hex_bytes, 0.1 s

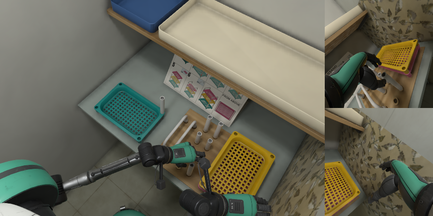R 241 772 116, 34 94 9, 94 -33 -11, 96, tips 15 -12 123, 21 106 124, 4 106 125, -13 107 122, -28 104 102. L 113 924 288, 34 94 7, -92 35 -18, 48, tips 15 -15 124, 24 -78 126, 6 -78 125, -10 -40 66, -21 -39 59. Camera 1094, 0 87 50, 100 0 0

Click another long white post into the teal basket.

8008008008008008000008008008008008008008008008008008008008008008008057FF808800800800816800800800800800800800800800800800800800800800
